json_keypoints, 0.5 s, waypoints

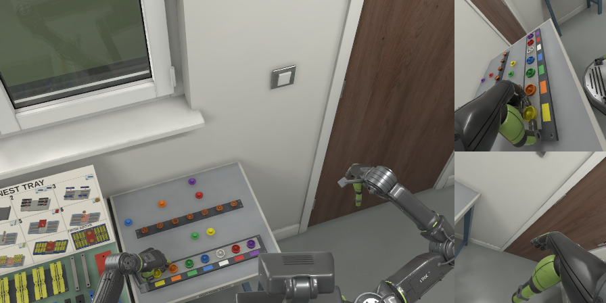R 451 -279 1039, 0 0 -100, 100 0 0, 96, tips 15 -12 123, 21 106 124, 4 106 125, -13 107 122, -28 104 102. L 312 374 810, 1 -2 -100, -57 82 -2, 16, tips 16 -22 107, 18 -62 109, 7 -44 68, -10 -42 60, -22 -40 55. Base. Camera -444 207 2406, 62 -5 -78, -8 -100 0
{"right": {"points": [451.0, -278.9, 1159.2, 392.8, -278.9, 1039.2, 508.8, -279.0, 1039.1], "thumb": [15.0, -12.0, 123.1], "index": [21.1, 105.7, 124.2], "middle": [4.0, 106.3, 125.3], "ring": [-12.5, 106.7, 121.6], "little": [-28.1, 104.4, 102.2]}, "left": {"points": [311.1, 376.3, 930.2, 301.9, 388.4, 809.8, 322.7, 358.8, 810.7], "thumb": [16.4, -21.7, 107.0], "index": [18.5, -62.2, 108.8], "middle": [6.6, -43.8, 67.7], "ring": [-10.2, -41.7, 60.2], "little": [-21.8, -40.3, 54.6]}, "base": [0.0, 0.0, 0.000]}

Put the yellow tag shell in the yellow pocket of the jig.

{"right": {"points": [451.1, -279.0, 1159.1, 392.9, -278.8, 1039.3, 508.9, -278.9, 1039.0]}, "left": {"points": [312.6, 374.7, 941.8, 299.8, 391.7, 821.2, 327.6, 352.0, 822.4], "thumb": [15.0, -15.7, 107.3], "index": [17.3, -74.0, 108.1], "middle": [6.6, -43.8, 70.7], "ring": [-10.2, -41.2, 61.7], "little": [-21.8, -40.4, 56.1]}}
